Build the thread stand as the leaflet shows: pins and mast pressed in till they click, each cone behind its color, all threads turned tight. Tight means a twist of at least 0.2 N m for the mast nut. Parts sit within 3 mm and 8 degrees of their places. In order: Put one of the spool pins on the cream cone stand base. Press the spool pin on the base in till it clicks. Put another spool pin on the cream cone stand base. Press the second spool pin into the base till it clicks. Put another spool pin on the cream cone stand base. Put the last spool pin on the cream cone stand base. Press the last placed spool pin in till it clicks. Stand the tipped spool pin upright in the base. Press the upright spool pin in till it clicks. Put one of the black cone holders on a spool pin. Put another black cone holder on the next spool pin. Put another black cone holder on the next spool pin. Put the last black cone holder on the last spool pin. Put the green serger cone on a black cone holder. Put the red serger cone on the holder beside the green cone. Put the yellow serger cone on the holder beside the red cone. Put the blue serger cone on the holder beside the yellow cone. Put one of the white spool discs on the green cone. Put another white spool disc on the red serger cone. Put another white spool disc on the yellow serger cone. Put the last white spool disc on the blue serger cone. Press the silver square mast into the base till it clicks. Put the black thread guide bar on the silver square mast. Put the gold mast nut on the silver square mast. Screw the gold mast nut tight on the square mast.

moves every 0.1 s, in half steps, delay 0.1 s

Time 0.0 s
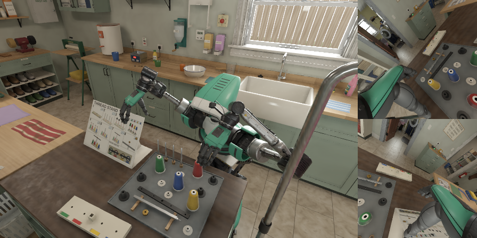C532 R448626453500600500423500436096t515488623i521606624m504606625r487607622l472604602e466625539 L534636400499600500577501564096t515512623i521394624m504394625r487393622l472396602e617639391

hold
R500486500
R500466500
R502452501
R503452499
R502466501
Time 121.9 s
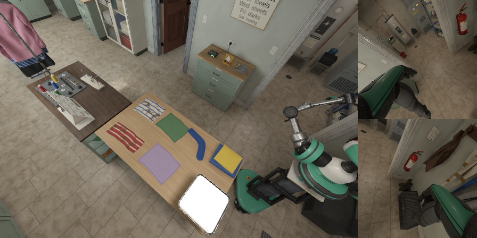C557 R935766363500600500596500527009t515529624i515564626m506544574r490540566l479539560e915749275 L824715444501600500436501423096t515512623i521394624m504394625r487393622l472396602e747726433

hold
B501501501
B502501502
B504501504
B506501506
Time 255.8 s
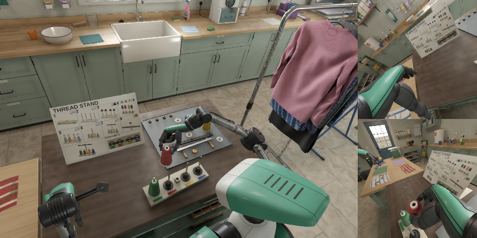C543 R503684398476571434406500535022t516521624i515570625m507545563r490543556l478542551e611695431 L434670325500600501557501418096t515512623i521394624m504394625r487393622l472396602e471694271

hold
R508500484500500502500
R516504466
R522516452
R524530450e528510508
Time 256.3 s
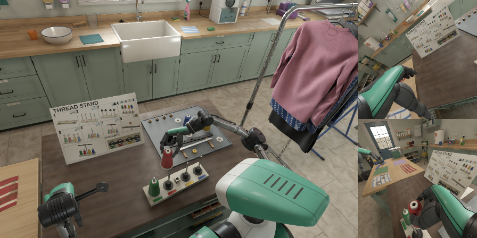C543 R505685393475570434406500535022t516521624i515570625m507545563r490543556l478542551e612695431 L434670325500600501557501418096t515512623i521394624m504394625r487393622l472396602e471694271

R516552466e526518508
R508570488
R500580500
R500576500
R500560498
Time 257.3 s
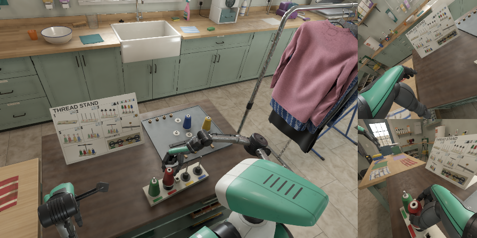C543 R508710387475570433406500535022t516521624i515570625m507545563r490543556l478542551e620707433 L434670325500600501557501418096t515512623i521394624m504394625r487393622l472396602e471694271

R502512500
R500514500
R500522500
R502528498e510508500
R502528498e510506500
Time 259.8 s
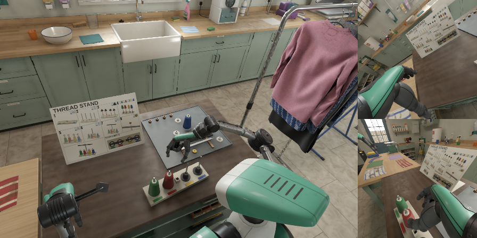C543 R515697400476577441407500538036t516511624i515581625m506544574r490540565l478540558e623699434 L434670325500600501557501418096t515512623i521394624m504394625r487393622l472396602e471694271

R553512598520506490500l501500501
R553512596520506490500
R555514596520506488500
R553514598520506488500
R553512598520506490500
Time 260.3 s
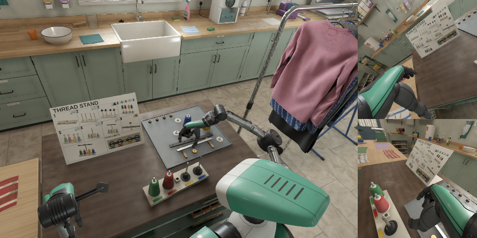C543 R529701426481588456410502543036t515511624i515581625m507544574r490540566l479539560e635698434 L434670325500600501557501418096t515512623i521394624m504394625r487393622l472396602e471694271

R553514598520506490500
R553512596520506490500e530490496
R553512596520506490500
R553512598520508490500
R553512598520508490500
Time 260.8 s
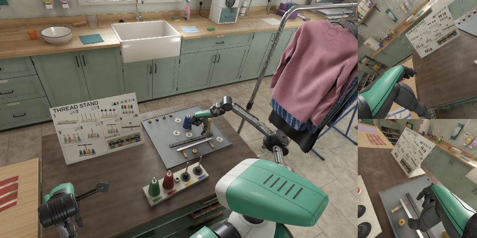C543 R543705452487595472412502548036t515511624i515581625m507544574r490540566l479539560e643697433 L434670325500600501557501418096t515512623i521394624m504394625r487393622l472396602e471694271

R553514596520506488500
R553514596520506488500
R551514596520506490500
R551514594520508490500e510494496
R549512590520508490500e508492496
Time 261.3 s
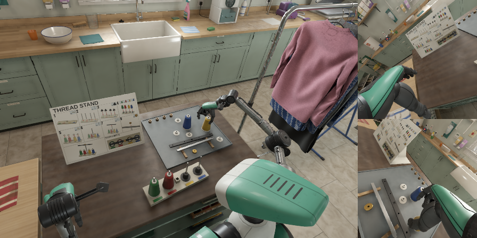C543 R557709477495599489415502553036t515511624i515581625m507544574r490540566l479539560e645697432 L434670325500600501557501418096t515512623i521394624m504394625r487393622l472396602e471694271

R540508572518506492500
R528508552512504496500
R514504528506502498500
hold
hold
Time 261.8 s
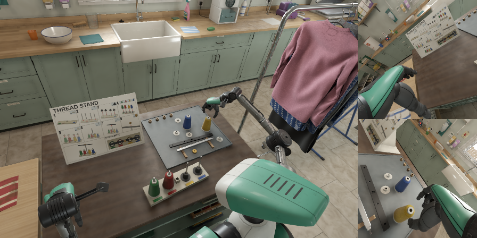C543 R565711492500600499417500556036t515511624i515581625m507544574r490540566l479539560e646696432 L434670325500600501557501418096t515512623i521394624m504394625r487393622l472396602e471694271

hold
hold
R502516500
R502534500
R502546500
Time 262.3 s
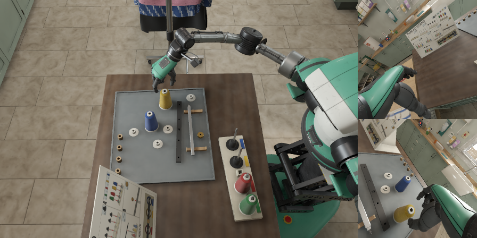C557 R484740446500600500414500449036t515511624i515581625m507544574r490540566l479539560e573724494 L581697257499600500598501517096t515512623i521394624m504394625r487393622l472396602e645721268

R500546500
R500540500
R500528500
R500512500
hold
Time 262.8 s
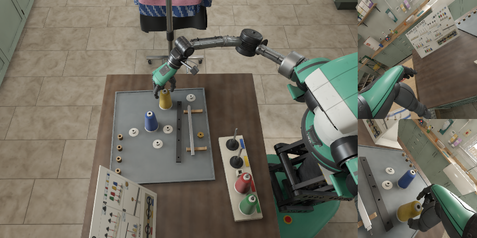C557 R484749446500600500414500449036t515511624i515581625m507544574r490540566l479539560e575728497 L581697257499600500598501518096t515512623i521394624m504394625r487393622l472396602e645721268

R502500499
hold
R500500500t500503500i500497500
Rt500505500i500495500
hold
Rt500504500i500495500
Rt500504500i500495500
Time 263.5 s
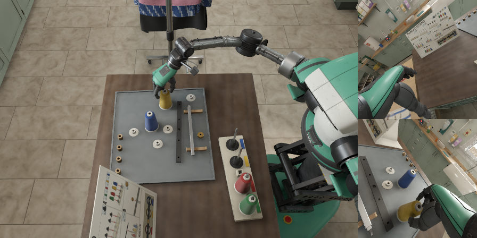C557 R484750446500600500414500449030t516515624i515577625m507544574r490540566l479539560e575728497 L581697257499600500598501518096t515512623i521394624m504394625r487393622l472396602e645721268

Ri500495500
Rt499504500i499495500
Rt499504500i499495500
Rt499500500i500499500
Rt500506499i501494499m500500499r500500499l500500499
Rt501513498i502487497m500500497r500500497l500500497
Rt501518496i502483495
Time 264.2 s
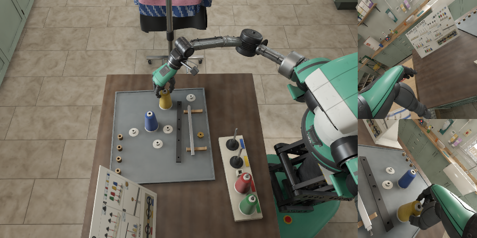C557 R484750446500600500414500449022t515519624i515570625m507544573r490540566l479539559e575728497 L581697257499600500598501518096t515512623i521394624m504394625r487393622l472396602e645721268

R500496500m500500497r500500497l501500497
R500476500t501518496i502483496m500500497r500500497l501501498
R505450496m500500497l501501498
R523434478500502500500m500500497r500500497l500500498
R544432457500504500500i503482495m500500497l500500498e502472499
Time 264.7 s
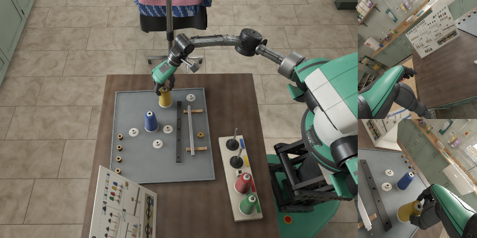C557 R485744445500600500414500449021t515521624i515570625m507544568r490540561l479540555e574727496 L580697257499600500598501518096t515512623i521394624m504394625r487393622l472396602e645721268

R562444438500508500500m500500497r500501497l500500498e503474501
R570458428500510500500e503480501
R574466423500510500500t502518496m500500497r500501498l500501498
R576466422500510500500
R576464422500510500500m500501498r499501498
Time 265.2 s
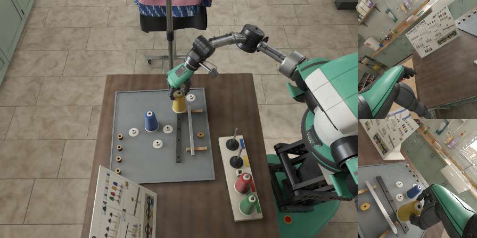C557 R501732428499600500410499456021t515521624i516569625m507544564r490541558l479541552e574722496 L581697257499600500598501518096t515512623i521394624m504394625r487393622l472396602e645721268

R576466422501508497500
R576466422501508497500
R575466421499510498500e480468463
R576466422499510498500e482462457 Le501498502
R574468423499510498500e481460449
